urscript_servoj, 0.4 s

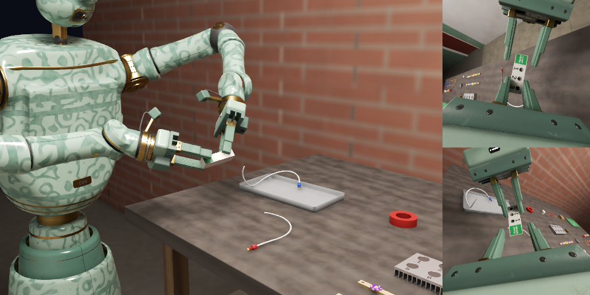R joints 83 29 -87 110 20 -40 -147, 571 68 143, 62 74 -28, 68 -32 66, 48. L joints -47 137 44 105 -46 20 -108, 589 125 152, 37 -65 -66, -67 31 -68, 24. Torso joints 232. Camera 1296 -704 436, -64 73 -24, 76 65 -1
servoj([1.4452, 0.4975, -1.5222, 1.9210, 0.3546, -0.7015, -2.5620]) # right
rq_move(143) # right
servoj([-0.8158, 2.3998, 0.7706, 1.8266, -0.8068, 0.3422, -1.8781]) # left
rq_move(199) # left
set_torso([0.232])

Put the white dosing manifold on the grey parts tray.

servoj([1.4456, 0.5238, -1.5210, 1.9577, 0.3587, -0.7134, -2.5566]) # right
rq_move(124) # right
servoj([-0.8144, 2.4022, 0.7700, 1.8280, -0.8062, 0.3397, -1.8748]) # left
rq_move(255) # left
